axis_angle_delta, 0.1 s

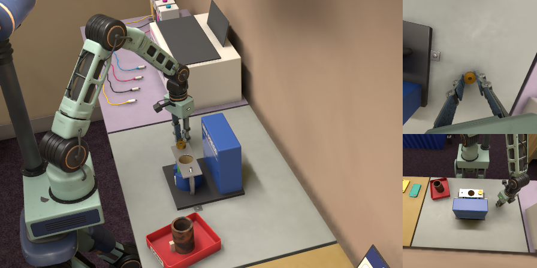R 430 247 26, 0 0 -100, -46 89 0, 31. Base. Camera 110 -1371 1279, 19 78 -60, 96 -27 -5

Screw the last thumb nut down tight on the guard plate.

position: 0.0 0.0 0.2; gripper: 0.0
base: 0.0 0.0 0.0
